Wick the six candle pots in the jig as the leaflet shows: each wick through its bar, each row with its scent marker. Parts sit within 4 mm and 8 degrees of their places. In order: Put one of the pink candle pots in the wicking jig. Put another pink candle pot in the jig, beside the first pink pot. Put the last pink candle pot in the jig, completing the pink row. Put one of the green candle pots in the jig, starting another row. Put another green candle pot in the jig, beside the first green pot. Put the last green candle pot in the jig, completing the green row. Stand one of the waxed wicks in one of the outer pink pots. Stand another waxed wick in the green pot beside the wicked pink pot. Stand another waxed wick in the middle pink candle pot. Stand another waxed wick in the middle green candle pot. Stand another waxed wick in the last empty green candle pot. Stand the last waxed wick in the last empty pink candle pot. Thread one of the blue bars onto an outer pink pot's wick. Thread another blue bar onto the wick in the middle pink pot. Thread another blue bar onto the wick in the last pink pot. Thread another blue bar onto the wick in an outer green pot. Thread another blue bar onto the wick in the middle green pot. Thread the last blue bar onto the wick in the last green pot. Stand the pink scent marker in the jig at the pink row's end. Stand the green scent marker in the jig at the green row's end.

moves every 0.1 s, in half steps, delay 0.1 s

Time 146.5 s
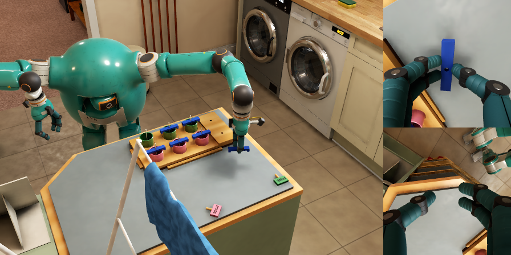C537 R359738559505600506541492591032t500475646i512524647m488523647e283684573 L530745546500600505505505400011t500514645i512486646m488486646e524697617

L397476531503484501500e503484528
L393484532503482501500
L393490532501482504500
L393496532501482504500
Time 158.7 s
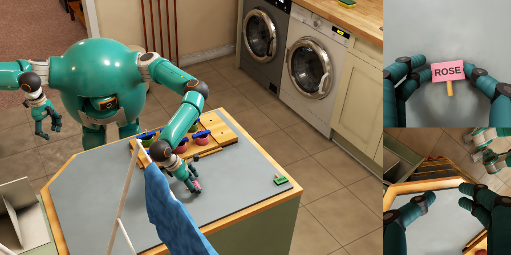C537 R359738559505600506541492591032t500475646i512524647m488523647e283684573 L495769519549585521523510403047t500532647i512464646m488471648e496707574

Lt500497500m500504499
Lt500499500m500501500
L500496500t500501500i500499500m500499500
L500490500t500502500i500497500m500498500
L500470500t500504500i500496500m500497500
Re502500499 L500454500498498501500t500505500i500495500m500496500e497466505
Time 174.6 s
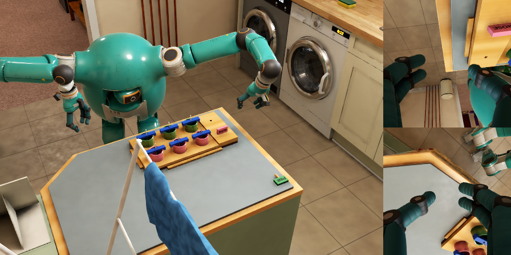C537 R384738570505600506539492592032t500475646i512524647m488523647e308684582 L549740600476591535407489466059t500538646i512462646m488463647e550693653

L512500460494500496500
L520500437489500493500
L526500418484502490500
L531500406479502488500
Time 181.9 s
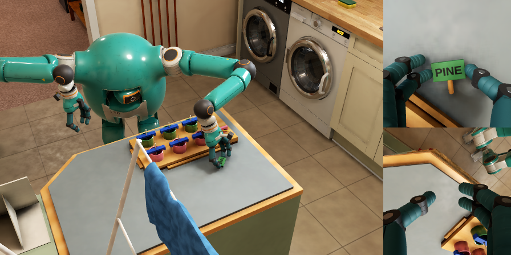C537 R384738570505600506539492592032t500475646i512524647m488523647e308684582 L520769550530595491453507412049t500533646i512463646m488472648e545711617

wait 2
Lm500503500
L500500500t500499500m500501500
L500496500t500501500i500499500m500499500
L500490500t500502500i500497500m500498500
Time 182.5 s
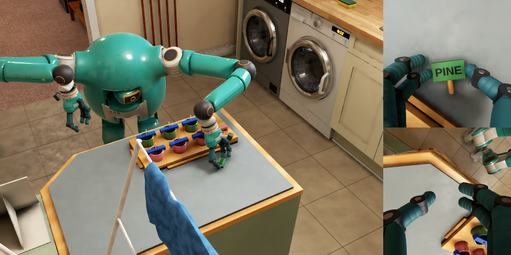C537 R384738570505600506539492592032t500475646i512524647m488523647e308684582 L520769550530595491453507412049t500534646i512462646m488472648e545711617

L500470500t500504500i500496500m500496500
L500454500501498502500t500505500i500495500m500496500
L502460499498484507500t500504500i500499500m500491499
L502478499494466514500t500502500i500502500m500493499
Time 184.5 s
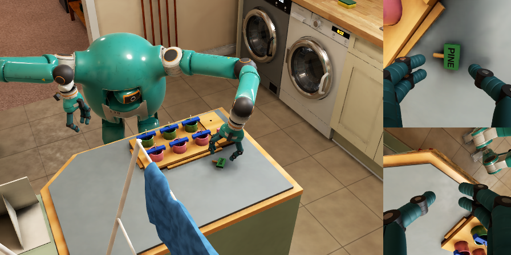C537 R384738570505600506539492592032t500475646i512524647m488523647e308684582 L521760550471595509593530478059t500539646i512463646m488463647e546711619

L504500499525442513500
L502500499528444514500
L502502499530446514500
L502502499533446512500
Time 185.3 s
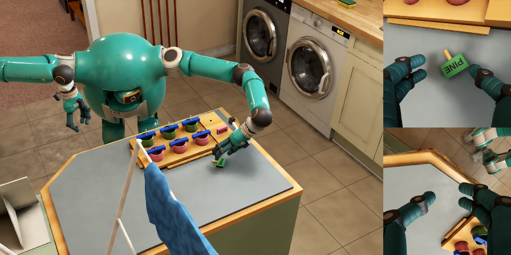C537 R384739571505600506539492592032t500475646i512524647m488523647e308684582 L522761550444581516567533567059t500539646i512463646m488463647e544714614

L502500499537458509500
L502500499532464507500
L502500499525474505500
L502500499516484503500
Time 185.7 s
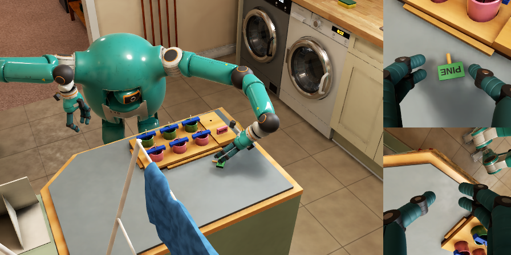C537 R384738570505600506539492592032t500475646i512524647m488523647e308684582 L522760550436574518544517588059t500539646i512463646m488463647e542715611

L500502500507492502500
hold
L500500500
hold
L500502500
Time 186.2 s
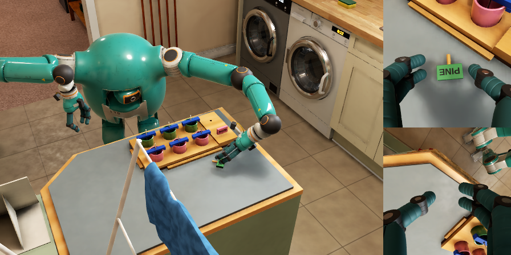C537 R384738570505600506539492592032t500475646i512524647m488523647e308684582 L522760549434573518541514590059t500539646i512463646m488463647e542716611

L499512503500502500500
L499522503
L500528500500502500500
L500530500500502500500
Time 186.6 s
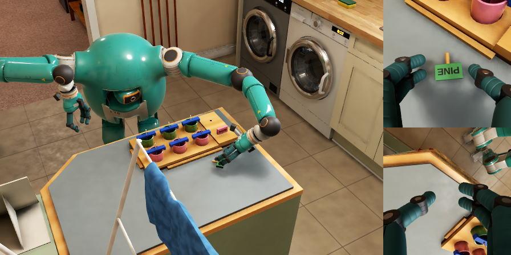C537 R384738570505600506539492592032t500475646i512524647m488523647e308684582 L522764550434573519542514590059t500539646i512463646m488463647e542717611

L500528500
L500524500
L500516500
L500512500
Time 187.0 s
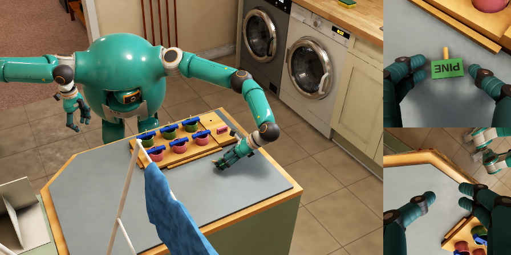C537 R384738571505600506539492592032t500475646i512524647m488523647e308684582 L522769550434573520543514589058t500538646i512463646m488463647e542719611

hold
hold
hold
Lt500498500m500506500
hold
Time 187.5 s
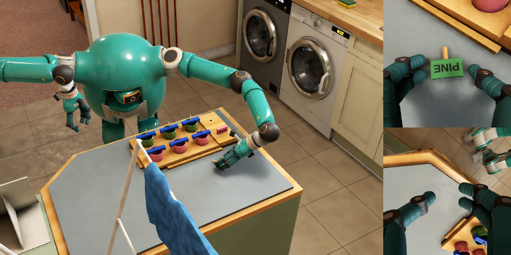C537 R384738571505600506539492592032t500475646i512524647m488523647e308684582 L522769550435573520543513589057t500538646i512463646m488464647e542720610

Lm500506500
Lt500498500m500506500
Lm500506500
Lm500506500
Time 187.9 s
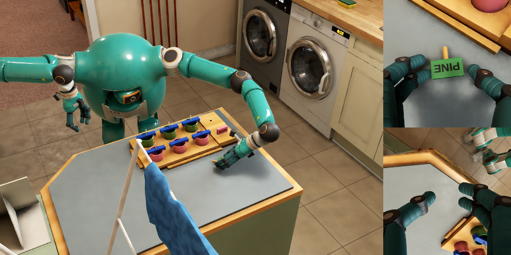C537 R384738571505600506539492592032t500475646i512524647m488523647e308684582 L522769550435573521543513590053t500537645i512463646m488471647e542720610

Lm500506500
Lm500506500
Lm500506499
Lm500507499
Lm500507498
Lm500508498
L499506498t500498500m500508498
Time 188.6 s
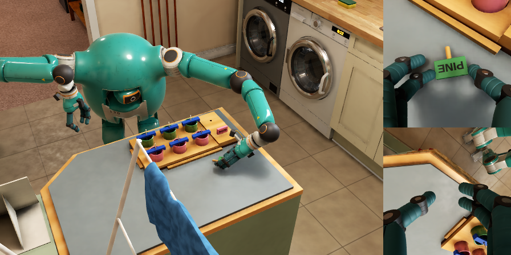C537 R384738571505600506539492592032t500475646i512524647m488523647e308684582 L522769550435573520543513590051t500538645i512463646m488477647e542720610

L500496500496504501500
L500482500492510501500m500508498
L501466502484520503500
L499456504477532505500
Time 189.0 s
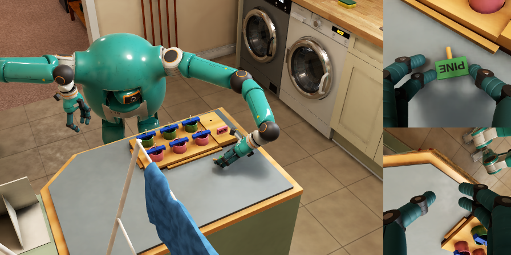C537 R384738570505600506539492592032t500475646i512524647m488523647e308684582 L522766550436573521549519585051t500539646i512463646m488479647e542718610

L497454509471544507500t500497500
L497454511467550509500
L497458516466552511500t500498500m500506498
L497462522468554512500
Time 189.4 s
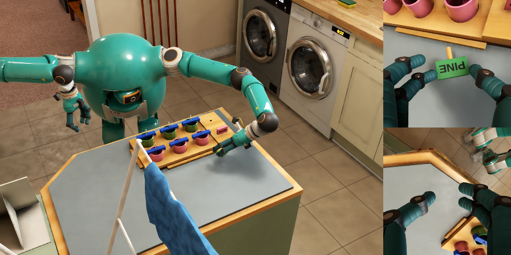C537 R384738570505600506539492592032t500475646i512524647m488523647e308684582 L521756553439575526573540556052t500540646i512463646m488479647e542715611

L496466527468554512500
L494470527469554514500
L493476530471552514500
L493480532471552516500e509482516
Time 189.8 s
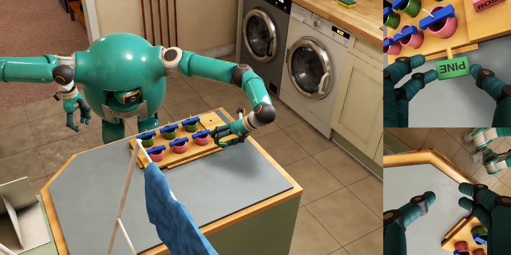C537 R384738570505600506539492592032t500475646i512524647m488523647e308684582 L520749559443575533582556513052t500540646i512463646m488480646e543713613

L493484532470554518500e509480520
L493486532470554518500e506480519
L494490533472552517500e508482518
L494490533475552519500e506482519
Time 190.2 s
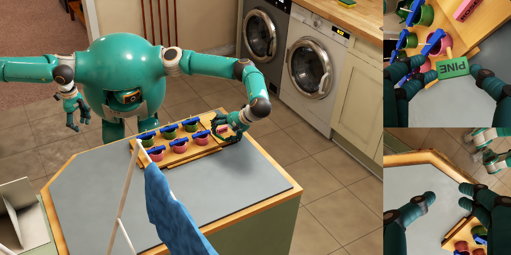C537 R384738570505600506539492592032t500475646i512524647m488523647e308684582 L519746566447576538570565469052t500540646i512463646m488480646e545709618

L494494533475554521500e505484515
L494494533474554523500e506484517
L494496533474554523500e506488519
L494498533476552523500e506492519
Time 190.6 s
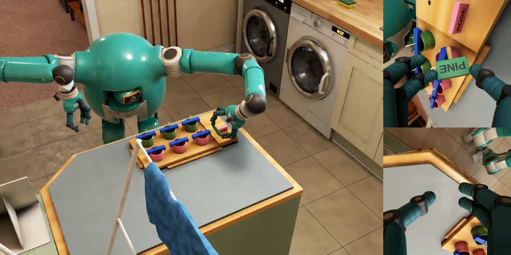C537 R384739570505600506539492592032t500475646i512524647m488523647e308684582 L518745573451575544539564434052t500540646i512463646m488480646e546705622

L494500533476552524500e506490517
L495500535477554526500e505486522
L495500535479552526500e505490522
L492500534479552528500e504492520
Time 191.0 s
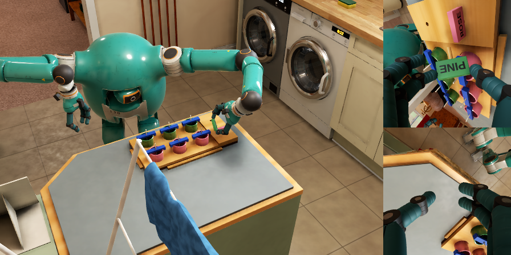C537 R384739570505600506539492592032t500475646i512524647m488523647e308684582 L517745581455574550498555417052t500540646i512463646m488480646e548703626

L493500536479552528500e504490520
L493502536480552530500
L493504538481552531500
L493504538481552531500
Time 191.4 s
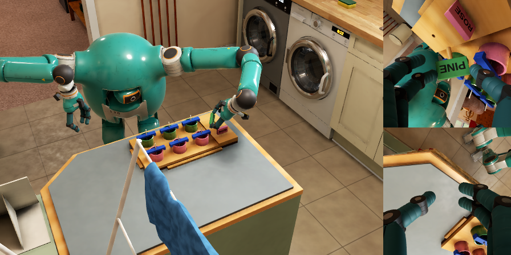C537 R384738570505600506539492592032t500475646i512524647m488523647e308684582 L515745589460572556454537419052t500540646i512463646m488480646e549702630

L494504540481550531500
L492506540483550533500
L493508542484550535500
L493512544486550534500
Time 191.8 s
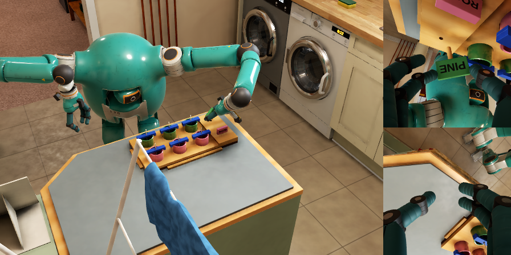C537 R384738570505600506539492592032t500475646i512524647m488523647e308684582 L514747598464570561421512440052t500540646i512463646m488480646e550701636

L494518540487544531500
L493522532490536526500
L496520520492526520500
L499516511495516512500
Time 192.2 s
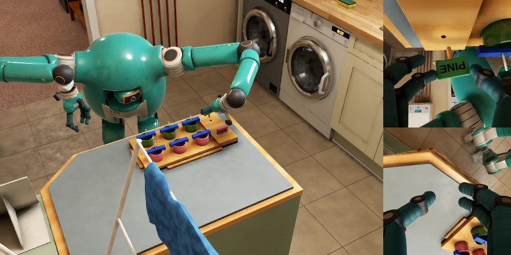C537 R384738570505600506539492592032t500475646i512524647m488523647e308684582 L513751605468569565407491464052t500540646i512463646m488480646e550701639

L499510504498508507500
hold
hold
hold
L513506502494494508500
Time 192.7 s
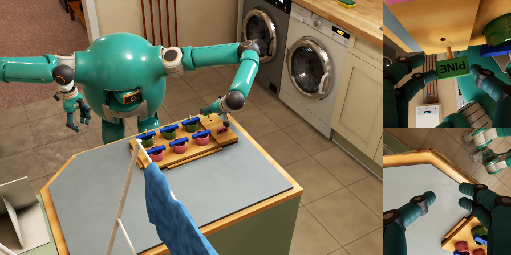C537 R384738570505600506539492592032t500475646i512524647m488523647e308684582 L513752606468568566406487467052t500540646i512463646m488480646e551701639

L523512505490490516500
L518510505494492513500
L506508500
L499508498
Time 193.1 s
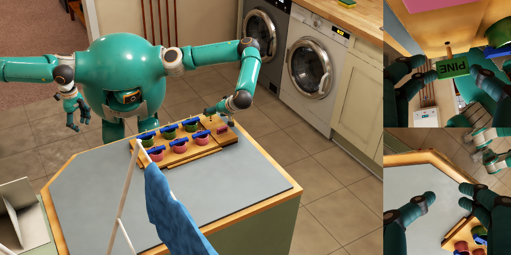C537 R384738571505600506539492592032t500475646i512524647m488523647e308684582 L516754607459568561410478463052t500540646i512463646m488480646e551699643

L498510501
L501512502
L500512500
L500512500
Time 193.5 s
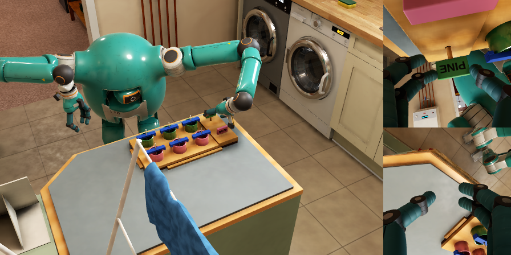C537 R384738571505600506539492592032t500475646i512524647m488523647e308684582 L516756607459568561409479463052t500540646i512463646m488480646e551700643

L500512500
L500510500
L500506500
L500504500
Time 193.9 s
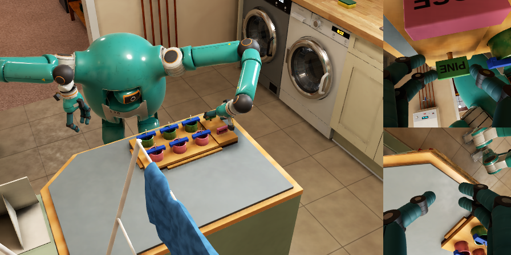C537 R384738570505600506539492592032t500475646i512524647m488523647e308684582 L515758607459568561409479463052t500540646i512463646m488480646e551700642

Lm500499500
Lm500498501
Lt500498500m500498501
Lt500499500
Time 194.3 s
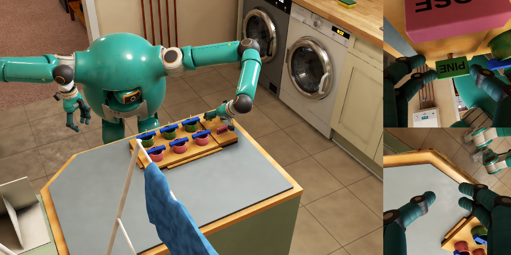C537 R384738571505600506539492592032t500475646i512524647m488523647e308684582 L516758607459568561409479463052t500539646i512463646m488477647e551700642

Lt500501500m500501499
L499500498t500502500i500499500
L499496498t500504500i500497500m500499499
L500488500t500502500m500498500
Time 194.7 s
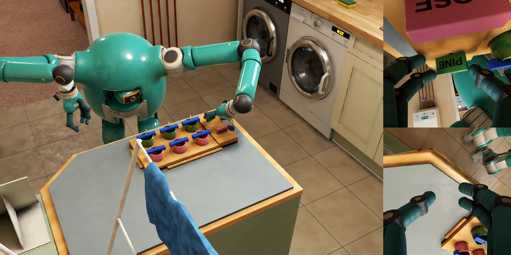C537 R384738571505600506539492592032t500475646i512524647m488523647e308684582 L515758606459568561409479463052t500540646i512463646m488478646e551700642

L501470502t500499500i500499500m500492500
L500450500t500497500i500502500m500486500
L498432492497500497500
L493424483494500496500
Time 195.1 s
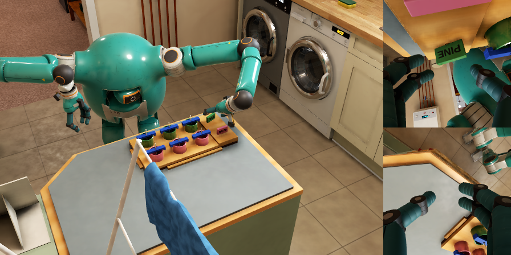C537 R384738571505600506539492592032t500475646i512524647m488523647e308684582 L516750606460568561409479463057t500540646i512462646m488469647e551698644

L491442478492500496500
L492466475494502496500
L492478475495500497500e493490477
L491480473495500497500e493482483
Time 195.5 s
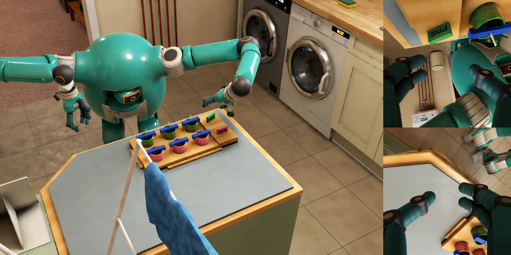C537 R384738570505600506539492592032t500475646i512524647m488523647e308684582 L514740601463573557408481465058t500539646i512463646m488463646e550698641

L489476472492500496500e491480480
L491474471492500496500e491482478
L485472454489500493500e489484466
L475470424484500488500e481482441
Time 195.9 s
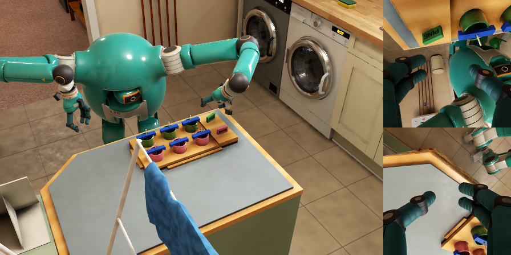C537 R384739571505600506539492592032t500475646i512524647m488523647e308684582 L512735595464577554408481466058t500539646i512463646m488463646e548694636

L467472404479500486500
L465476398476500485500
L464482396476500483500
L464488396474500483500
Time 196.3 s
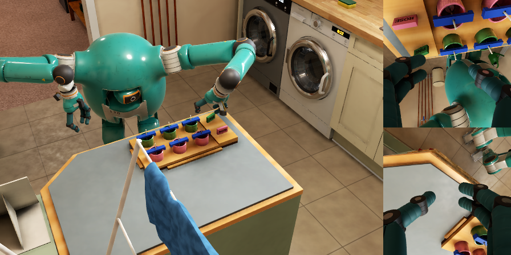C537 R384738570505600506539492592032t500475646i512524647m488523647e308684582 L505729574473587541406486468058t500539646i512463646m488463646e541690619

L464494396474500483500e456480434
L464496396474498483500e452482436
L464498394474498483500e448486437
L466500393476500485500e442488437
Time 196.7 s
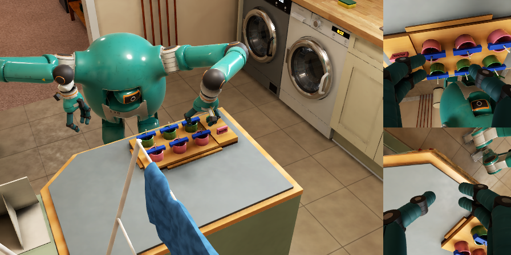C537 R384739571505600506539492592032t500475646i512524647m488523647e308684582 L498728551485596523405492470058t500539646i512463646m488463646e531687605

L466500393476500485500
L466502395477500486500
L468502401479500488500
L472502412484500490500
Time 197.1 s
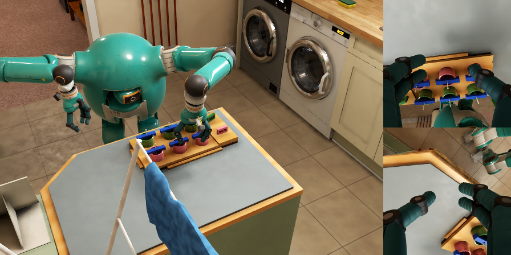C537 R384738570505600506539492592032t500475646i512524647m488523647e308684582 L490728529495600508404497471058t500539646i512463646m488463646e516685592

L479502433489500493500
L487502454492500494500
L494502475
L497500490
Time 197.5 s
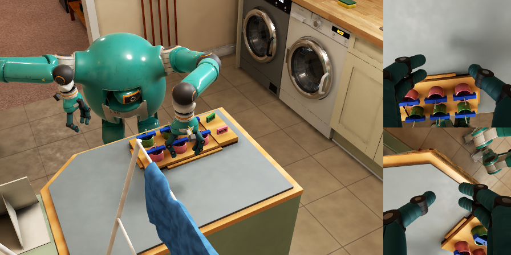C537 R384738570505600506539492592032t500475646i512524647m488523647e308684582 L486728515500600501404500471058t500539646i512463646m488463646e506686585

hold
hold
B500500501
B500502511
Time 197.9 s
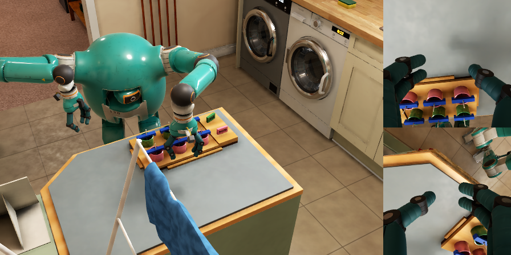C537 R384738570505600506539492592032t500475646i512524647m488523647e308684582 L486728515500600500404500471058t500539646i512463646m488463646e506686585

B499505527
B498508543
B497510556
B497512564
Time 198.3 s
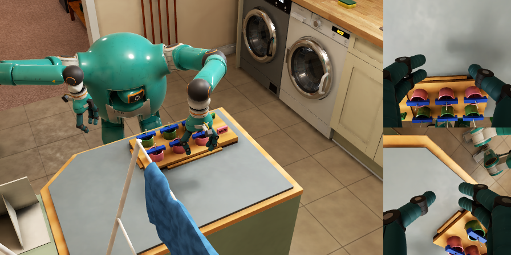C537 R399739569504600507528492596032t500475646i512524647m488523647e322684572 L507728526500600500408500460058t500539646i512463646m488463646e518686598

B497512566
B497511563
B498510555
B499507541
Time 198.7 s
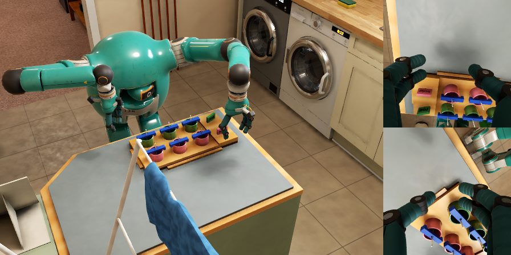C537 R423738571503600507510492599032t500475646i512524647m488523647e346684559 L537728548500600500417500444058t500539646i512463646m488463646e534686621

B499504525
hold
hold
hold
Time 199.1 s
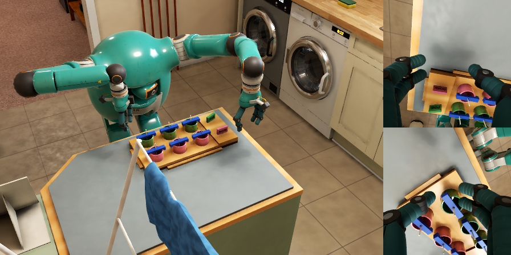C537 R428738571503600507506492600032t500475646i512524647m488523647e352684557 L542728554500600500420500440058t500539646i512463646m488463646e537686627

hold
hold
hold
L500500500
hold
